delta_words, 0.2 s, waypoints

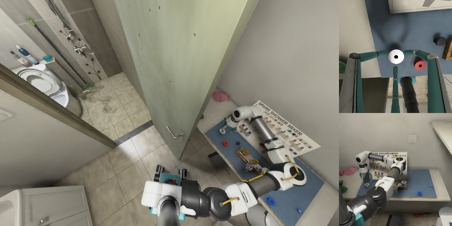R 454 908 364, 0 100 0, -1 0 -100, 59, tips 0 -37 199, 31 18 199, -30 17 199. Base. Camera 1830, -1 86 51, 100 1 0

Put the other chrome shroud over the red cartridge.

R right 1 down 19 near 1 tipaway 0 close 22t500512498i486492497m514492497 B500500500
